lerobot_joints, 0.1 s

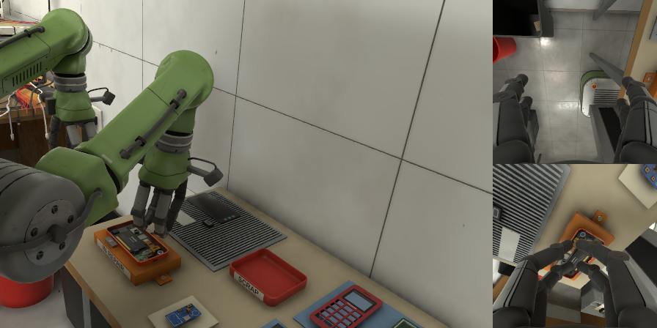R joints -25 -16 77 49 130 147 -64, 436 9 812, -9 12 -99, -84 -55 1, 3, tips 18 -10 147, 18 9 147, -18 10 146, -18 -10 146. L joints 17 -38 94 55 57 -144 130, 420 299 827, 0 0 -100, 0 -100 0, 126, tips 18 74 147, 18 -74 147, -18 -74 147, -18 74 147. Torso joints 613. Base. Camera 103 -520 1205, 65 65 -40, 73 -67 10
{"right_j1.pos": -25.0, "right_j2.pos": -15.8, "right_j3.pos": 77.0, "right_j4.pos": 49.5, "right_j5.pos": 130.1, "right_j6.pos": 146.6, "right_j7.pos": -63.8, "right_grip.pos": 2, "right_thumb_x.pos": 18.0, "right_thumb_y.pos": -9.7, "right_thumb_z.pos": 146.7, "right_index_x.pos": 18.4, "right_index_y.pos": 9.2, "right_index_z.pos": 146.5, "right_middle_x.pos": -18.4, "right_middle_y.pos": 9.7, "right_middle_z.pos": 146.1, "right_ring_x.pos": -18.4, "right_ring_y.pos": -9.9, "right_ring_z.pos": 146.3, "left_j1.pos": 16.7, "left_j2.pos": -38.0, "left_j3.pos": 94.4, "left_j4.pos": 54.6, "left_j5.pos": 57.0, "left_j6.pos": -143.9, "left_j7.pos": 130.3, "left_grip.pos": 100, "left_thumb_x.pos": 18.4, "left_thumb_y.pos": 74.0, "left_thumb_z.pos": 146.6, "left_index_x.pos": 18.4, "left_index_y.pos": -74.1, "left_index_z.pos": 146.5, "left_middle_x.pos": -18.4, "left_middle_y.pos": -74.1, "left_middle_z.pos": 146.5, "left_ring_x.pos": -18.4, "left_ring_y.pos": 74.1, "left_ring_z.pos": 146.5, "t1.pos": 612.6, "forward.pos": 0.0, "left.pos": 0.0, "turn_left.pos": 0.0}

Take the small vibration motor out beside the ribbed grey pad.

{"right_j1.pos": -24.9, "right_j2.pos": -20.0, "right_j3.pos": 81.0, "right_j4.pos": 49.2, "right_j5.pos": 129.2, "right_j6.pos": 148.4, "right_j7.pos": -69.6, "right_grip.pos": 2, "right_thumb_x.pos": 18.0, "right_thumb_y.pos": -9.9, "right_thumb_z.pos": 146.9, "right_index_x.pos": 18.4, "right_index_y.pos": 9.2, "right_index_z.pos": 146.7, "right_middle_x.pos": -18.4, "right_middle_y.pos": 10.0, "right_middle_z.pos": 146.3, "right_ring_x.pos": -18.4, "right_ring_y.pos": -10.2, "right_ring_z.pos": 146.5, "left_j1.pos": 16.6, "left_j2.pos": -37.8, "left_j3.pos": 94.2, "left_j4.pos": 54.5, "left_j5.pos": 56.8, "left_j6.pos": -143.8, "left_j7.pos": 130.3, "left_grip.pos": 100, "left_thumb_x.pos": 18.4, "left_thumb_y.pos": 74.0, "left_thumb_z.pos": 146.6, "left_index_x.pos": 18.4, "left_index_y.pos": -74.1, "left_index_z.pos": 146.5, "left_middle_x.pos": -18.4, "left_middle_y.pos": -74.1, "left_middle_z.pos": 146.5, "left_ring_x.pos": -18.4, "left_ring_y.pos": 74.1, "left_ring_z.pos": 146.5, "t1.pos": 612.6, "forward.pos": 0.1, "left.pos": 0.1, "turn_left.pos": 0.0}
